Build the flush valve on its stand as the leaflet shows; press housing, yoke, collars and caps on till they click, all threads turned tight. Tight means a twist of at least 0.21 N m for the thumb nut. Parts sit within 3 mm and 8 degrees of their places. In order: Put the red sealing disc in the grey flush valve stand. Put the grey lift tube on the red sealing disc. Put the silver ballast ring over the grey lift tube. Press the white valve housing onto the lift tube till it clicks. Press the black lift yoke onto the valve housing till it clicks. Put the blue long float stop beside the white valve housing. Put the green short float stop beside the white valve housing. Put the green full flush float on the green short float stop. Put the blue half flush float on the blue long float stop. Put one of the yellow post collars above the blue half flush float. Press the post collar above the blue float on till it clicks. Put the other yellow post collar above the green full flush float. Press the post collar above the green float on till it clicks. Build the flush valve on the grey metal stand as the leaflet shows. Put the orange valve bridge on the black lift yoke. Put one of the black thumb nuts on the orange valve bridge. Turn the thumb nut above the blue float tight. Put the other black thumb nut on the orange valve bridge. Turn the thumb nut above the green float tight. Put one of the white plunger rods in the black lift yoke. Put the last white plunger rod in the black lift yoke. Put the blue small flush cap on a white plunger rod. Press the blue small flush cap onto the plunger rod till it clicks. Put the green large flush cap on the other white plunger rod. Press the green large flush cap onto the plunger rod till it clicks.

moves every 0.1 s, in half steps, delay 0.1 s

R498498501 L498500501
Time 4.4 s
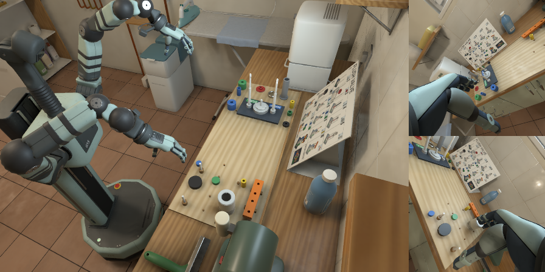C548 R455665377500600500600500492081t513490603i518589604m503590605r489590602e371620348 L461634481501600500400501508081t513510603i518411604m503411605r489410602e375611497

R498496501 L498496501
R498488499e504490501 L498488501e505490497
R498476499e502478501 L496476499e504476499
R496464499e502466499 L496464499e504464501
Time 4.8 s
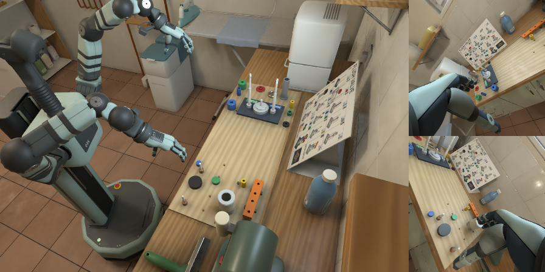C548 R455662377499600500600501492081t513490603i518589604m503590605r489590602e371618348 L461632481501600500400501508081t513510603i518411604m503411605r489410602e375609497

R496456501e502458501 L496456501e503458497
R498448501e503454505 L498448501e505456491
R498446501e502454507 L498446501e506458487
R498450499e503456505 L498450499e505458491
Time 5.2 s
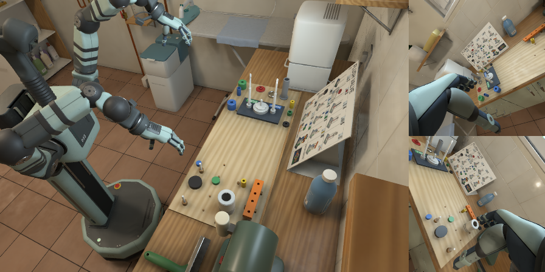C548 R455653377500600500600500492081t513490603i518589604m503590605r489590602e371611348 L461623482501600500400501508081t513510603i518411604m503411605r489410602e375602497

R498456499e504458501 L498456499e503458497
R498458501e504458501 L498458501e504458499
R498456501e504458501 L498456501e504458499
R498454501e503458503 L498454501e505458497
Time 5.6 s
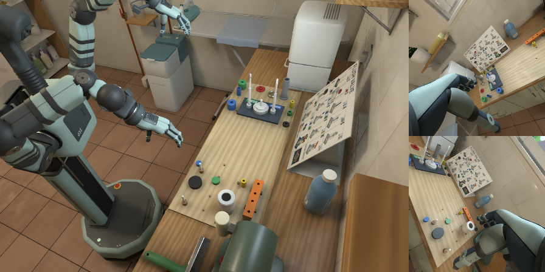C548 R455644377499600500600501492081t513490603i518589604m503590605r489590602e371602349 L461613482501600500400501508081t513510603i518411604m503411605r489410602e375593496

R498454501e503458503 L496454501e503458497
R498454499e503458503 L496456499e505460497
R498456499e504458501 L498456499e505460497
R498458501e504458501 L498458501e504458499
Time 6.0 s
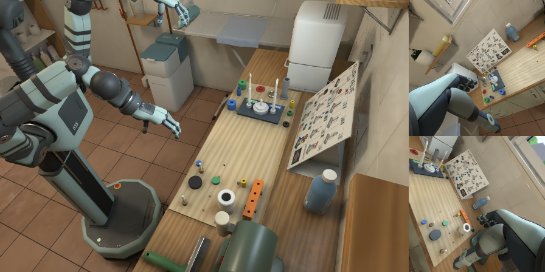C548 R455633377500600500600500492081t513490603i518589604m503590605r489590602e371590349 L461602481501600500400501508081t513510603i518411604m503411605r489410602e375581495

R498460501e504460501 L498460501e504460501
R496458501e504460501 L498458501e504460501
R496456501e502458501 L496456501e502458499
R498454501e503458503 L496456501e503458497
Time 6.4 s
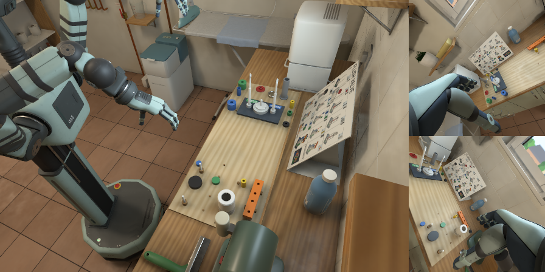C548 R455625377499600500600501492081t513490603i518589604m503590605r489590602e371583349 L461595482501600500400501508081t513510603i518411604m503411605r489410602e375575496

R498456499e504460501 L496458499e505460497
R498464499e505462497 L498464499e505460506
R498474499e506466495 L498474501e503464511
R498488501e505482497 L498488501e502482507
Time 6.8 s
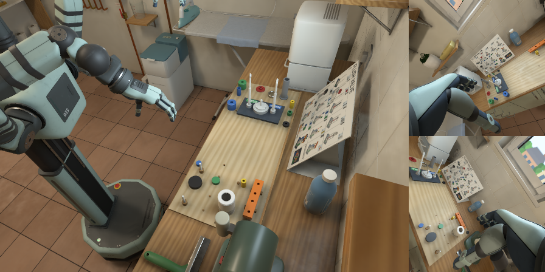C548 R455617377500600500600500492081t513490603i518589604m503590605r489590602e371573348 L461586481501600500400501508081t513510603i518411604m503411605r489410602e375564497

hold
hold
hold
hold
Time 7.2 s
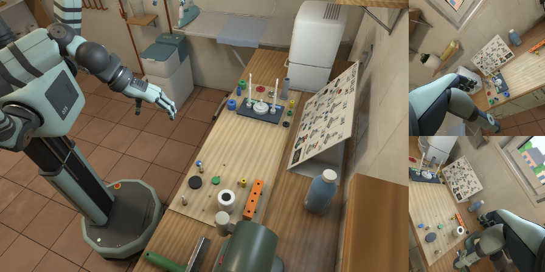C548 R455616377499600500600501492081t513490603i518589604m503590605r489590602e371572348 L461586481501600500400501508081t513510603i518411604m503411605r489410602e375563498

hold
B502502496
L496498501 B509508487
B518516474
B527524461
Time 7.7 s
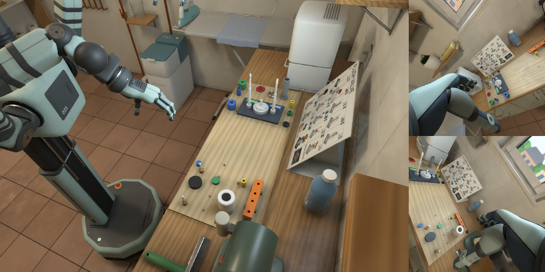C548 R455616376500600500600500491081t513490603i518589604m503590605r489590602e371572349 L462585480501600500400501510081t513510603i518411604m503411605r489410602e378563498

B535530451
B543536442
B548540434
B551541429
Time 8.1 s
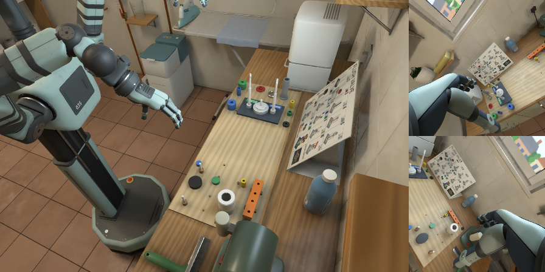C548 R462616369500600500597500477081t513490603i518589604m503590605r489590602e375572354 L483586472501600500403501523081t513510603i518411604m503411605r489410602e401563500

B552542427
B550541430
B547539434
B544535439
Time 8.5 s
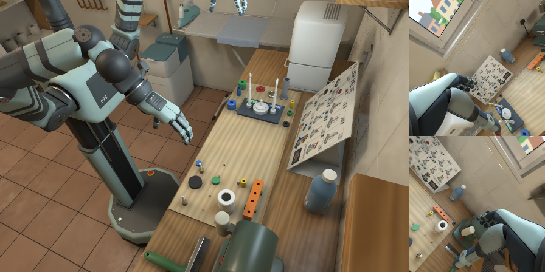C548 R470617358499600500590501457081t513490603i518589604m503590605r489590602e380572360 L512586453500600500410500543081t513510603i518411604m503411605r489410602e437563498

B536530448
B528524459
B520518471
B511510485
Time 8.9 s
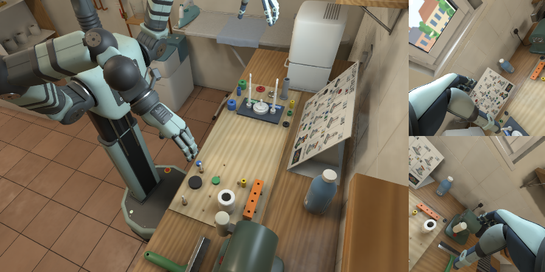C548 R473617347499600500583501444081t513490603i518589604m503590605r489590602e384572364 L530586435500600500418500557081t513510603i518411604m503411605r489410602e462563492

hold
hold
hold
hold
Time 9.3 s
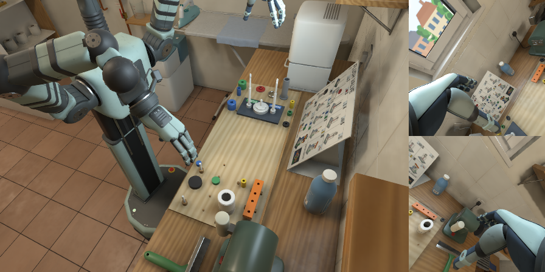C548 R472616346500600500581500441081t513490603i518589604m503590605r489590602e385572365 L532585432501600499419501559081t513510603i518411604m503411605r489410602e467563490

hold
hold
hold
hold
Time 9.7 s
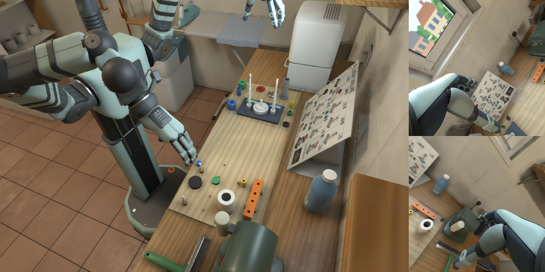C548 R473616345499600500581501441081t513490603i518589604m503590605r489590602e386572365 L532586431500600500419500559081t513510603i518411604m503411605r489410602e467563490

hold
hold
hold
Lr500501500
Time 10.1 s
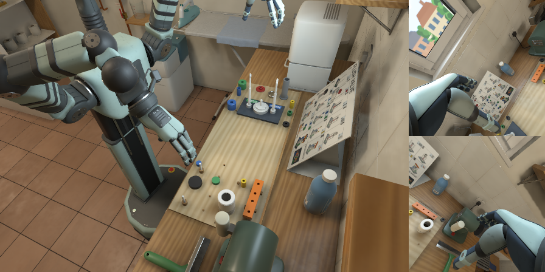C548 R472616346499600500581500441081t513490603i518589604m503590605r489590602e385572365 L532586431501600500419501559081t513510603i518411604m503411605r489410602e467563490

Li501500500m501500500r500517501
Li502500500r501544490
Lm502500500r502554465
Lr502539456
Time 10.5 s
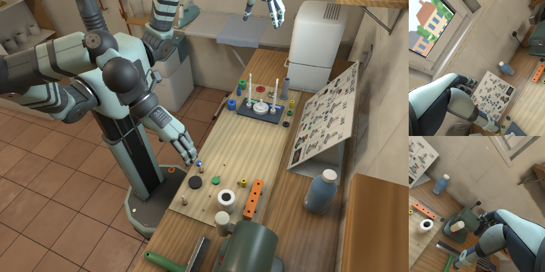C548 R473616345499600500581501441081t513490603i518589604m503590605r489590602e386572365 L532586431500600500419500559081t513510603i519411604m504411605r490439600e467563490

hold
hold
Lr500501494
L501502504t500499500i500504501m500502500r500500496
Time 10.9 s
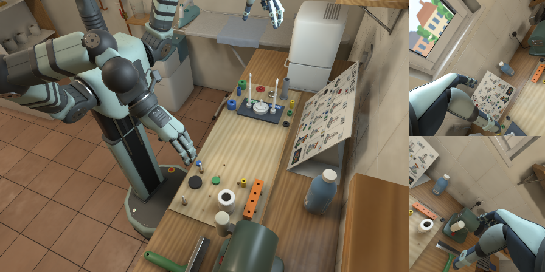C548 R473616345499600500581500441081t513490603i518589604m503590605r489590602e386572365 L532586431500600500419501559081t513510603i520411604m505411605r492467560e467563490

L516514517t500495501i500508501m500505500r500499497
L530530532500502500500t500492501i500511501m500508500
L540552547500506500500t500490501i500511500m500510500
L541568560500508500500t500489500i500511500m500511500
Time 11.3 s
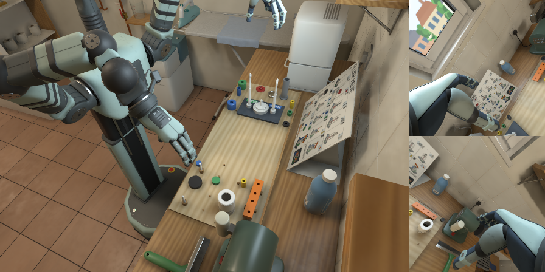C548 R472616345499600500581500441081t513490603i518589604m503590605r489590602e386572365 L535589434500600500420500559077t513506604i520419606m505415605r492466556e469564493

L537578567500508500500t500489500i500510500m500512500
L530580567501508498500t500489500i500505500m500511500
L526582568501510498500t500494500i500504500m500505500
L524582568500510500500t500499500i501500500m500501500
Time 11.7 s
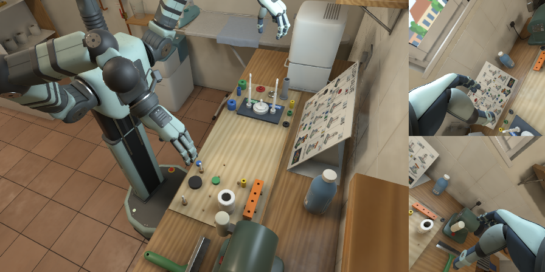C548 R473616346499600500581501441081t513490603i518589604m503590605r489590602e386572365 L543605447500600500423500564051t513493604i520431605m505429605r492466556e477570510

L522582567500510500500t500489499i500506499m500504499r500500499e535558571
L522584567500508500500t500499500i500501500m500502500r500501500e542574569
L521586569500508500500t500493500i500504500m500504500r500500499e541586564
L519584568500510500500t500503500i500498500m500500501r500500501e535590558
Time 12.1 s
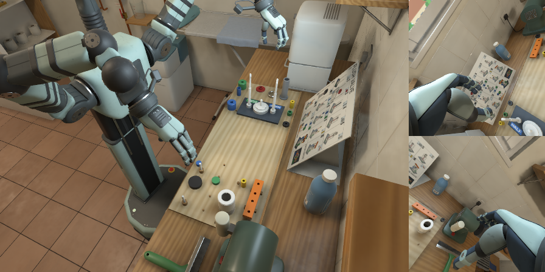C548 R473616345499600500581500441081t513490603i518589604m503590605r489590602e386572364 L548623461501600500428501569040t513486604i520434605m505433605r492466555e484582527

L516582567500510500500m500499500e526590554
L514580567500508500500e517586547
L511582568500508500500e508582544
L511584568500510500500e504578537
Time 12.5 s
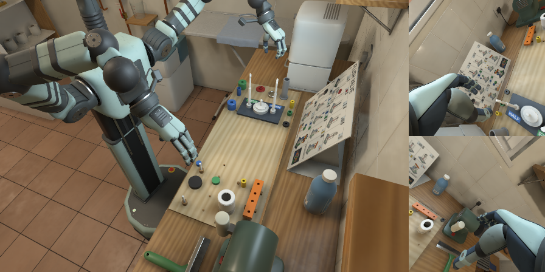C548 R473616346499600500581501441081t513490603i518589604m503590605r489590602e386572365 L553641476501600499432501574043t513488604i520433605m505432605r492466556e489602539

L509582567500510500500e499578533
L507584567500508500500e493574529
L505582566502508501500e491564524
L505584566502508501500
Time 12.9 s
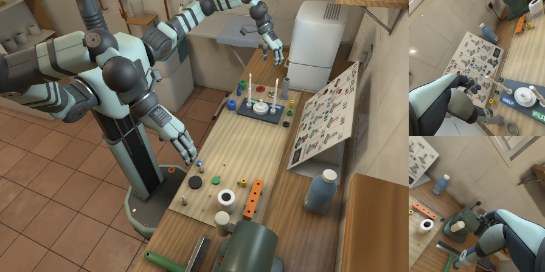C548 R473616346499600500581500441081t513490603i518589604m503590605r489590602e386572365 L555662492500600499438501579044t513489604i520433605m505432605r492466556e488623548

L504582566501510498500
L501586567501510498500
L498584564500508500500
L492586562500508500500
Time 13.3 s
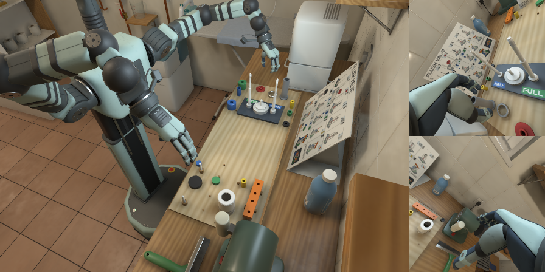C548 R473616346499600500581500441081t513490603i518589604m503590605r489590602e386572364 L556678505501600500443501582044t513489604i520433605m505432605r492466556e485631551

L488580555500508500500
L485576545500508500500
L487564530
L489552516
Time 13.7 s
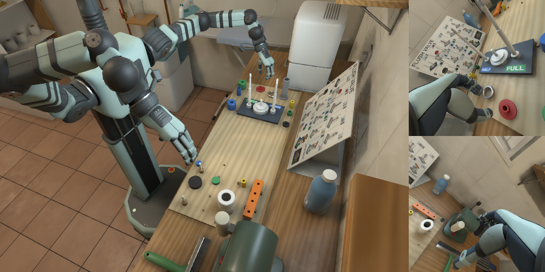C548 R473616346499600500581500441081t513490603i518589604m503590605r489590602e386572364 L554696517500600500448500585044t513489604i520433605m505432605r492466556e482638554

L493528504
L494508500
hold
hold
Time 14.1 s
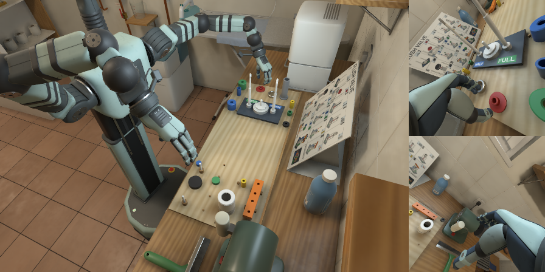C548 R473616346499600500581500441081t513490603i518589604m503590605r489590602e386572364 L553704519500600500448500586044t513489604i520433605m505432605r492466556e480640554

L496496499500502500500
hold
L494506500t500496500i500503500m500503500
L490522499t500495500i500505500m500505500
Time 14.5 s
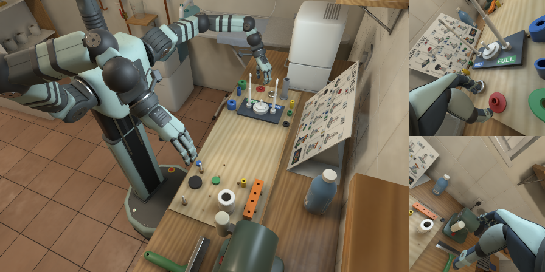C548 R473616346499600500581500441081t513490603i518589604m503590605r489590602e386572364 L553704519500600500449500586044t513489604i520433605m505432605r492466556e480640554

L487534500
L490534499501498498500t500496500i500505500m500505500
L494528500t500496500i500504500m500505500
L496520501i500504500m500505500
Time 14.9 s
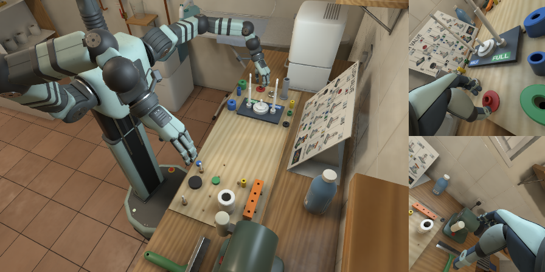C548 R473616346499600500581500441081t513490603i518589604m503590605r489590602e386572364 L552710518500600500449500586034t513484604i520437605m505437605r492466556e479642555

L496512501t500497500i500504500m500505500
L496506499t500496500i500504500m500505500
L496504499i500504500m500505500
Lt500496500i500504500m500505500
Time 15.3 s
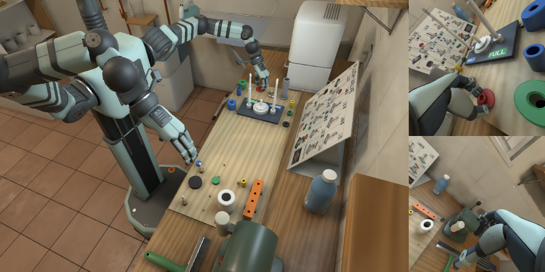C548 R473616346499600500581500441081t513490603i518589604m503590605r489590602e386572364 L551714519501600500448500586025t513480604i520442605m505443605r492466556e479643555

Lt500496500i500504500m500505500
L498496501t500496500i500504500m500505500
Lt500496500i500504500m500505500
Lt499501500i500504500m500501500
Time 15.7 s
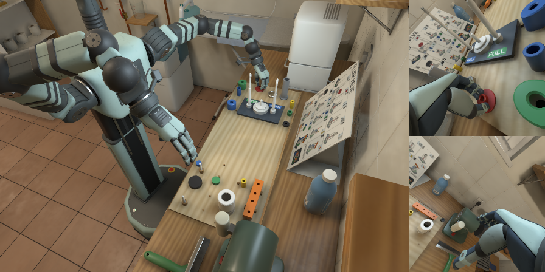C548 R473616346499600500581500441081t513490603i518589604m503590605r489590602e386572364 L551714519501600500448500586016t513476604i520447605m505449605r492466556e479643554

Lt500497499i500501500m500502499r500500499
Lt501488496i499504498m500505497r500500498
Lt502479493i499507497m499509496r500500497
Lt502478492i498509496m499510495
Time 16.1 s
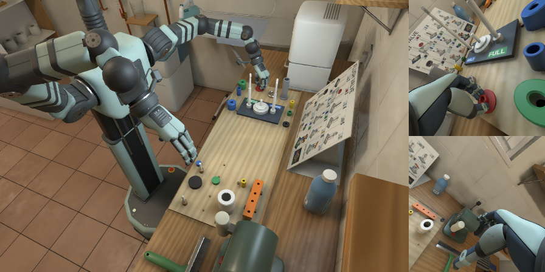C548 R473616346499600500581500441081t513490603i518589604m503590605r489590602e386572364 L552714519501600500448500586013t513475604i520449605m505450605r492466555e479642554

Lt502480493r500500498
L494496498r500500498
L492494500r500500498
Lr500500498
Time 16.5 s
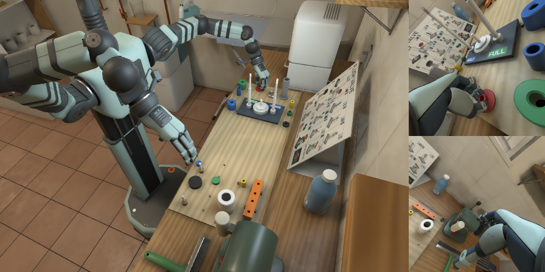C548 R473616346499600500581501441081t513490603i518589604m503590605r489590602e386572364 L551714519501600500448500586012t513474604i519449605m504451605r492466552e479643555

hold
Lt501481493r500500498
hold
L496478499
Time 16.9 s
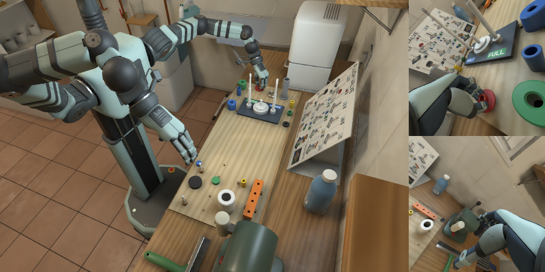C548 R473616346499600500581500441081t513490603i518589604m503590605r489590602e386572364 L551714519501600500448500586012t513474604i519449605m504451605r492466550e479643555

L492456498r500499498
L489444480500502500500
L488444455
L488448428
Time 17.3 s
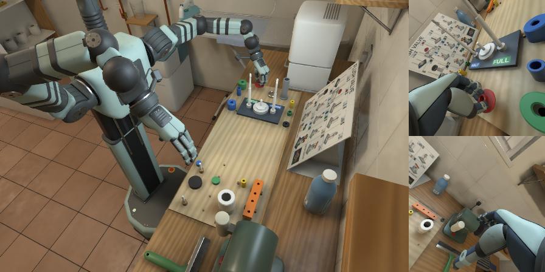C548 R473616346499600500581500441081t513490603i518589604m503590605r489590602e386572364 L550705516501600500449501586012t513474604i519449605m504451605r492465548e478643555

L485454410r500499499
L485460402
L484464399
L485466404
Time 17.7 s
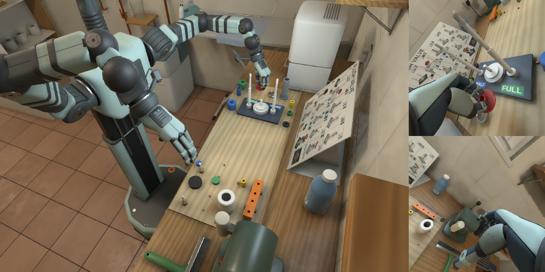C548 R473616346499600500581501441081t513490603i518589604m503590605r489590602e386572364 L548696497501600500449500586012t513474604i519449605m504451605r492464547e481639554

L484472412
L487484430
L491494447
L493500469
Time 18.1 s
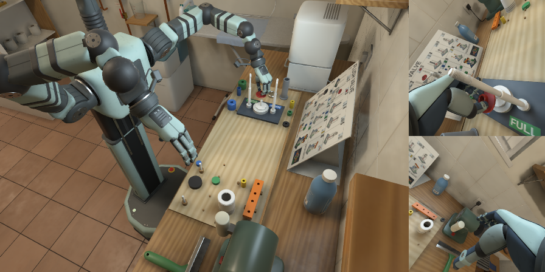C548 R473616346499600500581500441081t513490603i518589604m503590605r489590602e386572365 L546692479500600500449500586012t513474604i519449605m504451605r492464547e488628549

hold
hold
hold
L498500501499498498500
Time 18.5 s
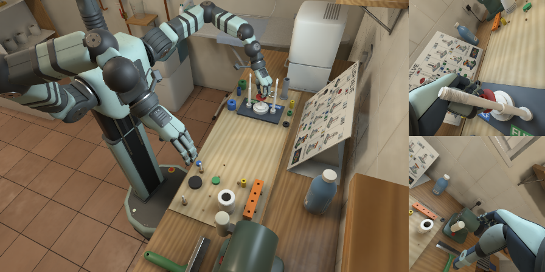C548 R473616346499600500581500441081t513490603i518589604m503590605r489590602e386572365 L546692477501600499449501586012t513474604i519449605m504451605r492464547e489625547

L498504501
L498514501
L498522501
L498520501
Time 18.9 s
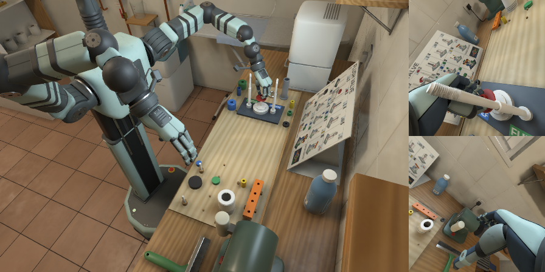C548 R473616346499600500581500441081t513490603i518589604m503590605r489590602e386572365 L546694477501600499448502586012t513474604i519449605m504451605r492464547e489626547

L498514499
L496508501
hold
hold
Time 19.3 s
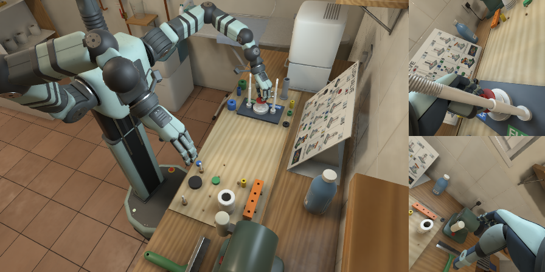C548 R473616346499600500581501441081t513490603i518589604m503590605r489590602e386572365 L546697477502600499448502586012t513474604i519449605m504450605r492464547e490626547

L496510501
L496520501
L496524501
L496522501t500482494i499510497
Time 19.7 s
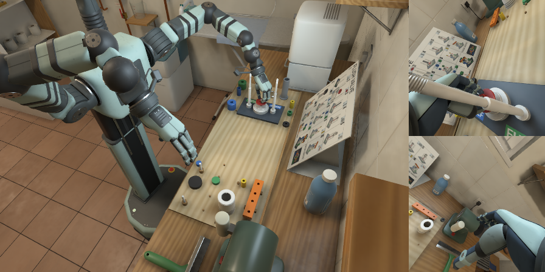C548 R473616346499600500581500441081t513490603i518589604m503590605r489590602e386572365 L546700477502600499448502586012t513474604i519448605m504450605r492464547e490626546

L496518501
L496516501
L498510501
hold
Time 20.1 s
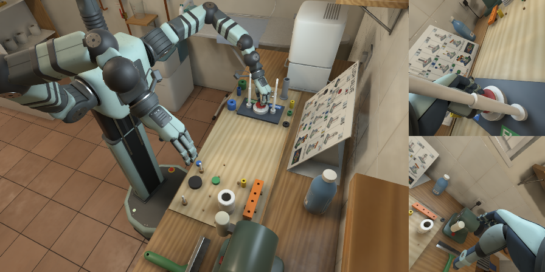C548 R473616346499600500581501441081t513490603i518589604m503590605r489590602e386572365 L546704477502600499448502586012t512474604i520449605m504450605r492464547e491626545

hold
hold
L496496501t501490497i499505498m500505498
L496494501t500501500i500501500m500501500
Li500499500m500499500
